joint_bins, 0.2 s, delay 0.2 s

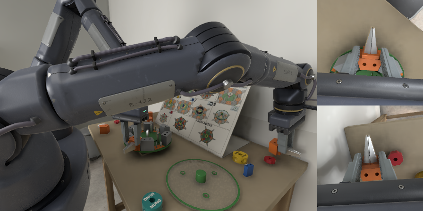R joints 13 72 24 26 -45 72 -90, 731 -310 55, 20 -3 -98, -98 -1 -19, 29. L joints -48 42 -4 114 -18 40 94, 314 -47 72, 0 0 -100, -55 84 0, 36. Torso joints 491. Base. Camera 175 -487 300, 47 85 -24, 87 -49 -2

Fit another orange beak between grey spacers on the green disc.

131 97 131 177 131 129 146 0 129 115 126 133 130 135 128 83 128 128 128 128
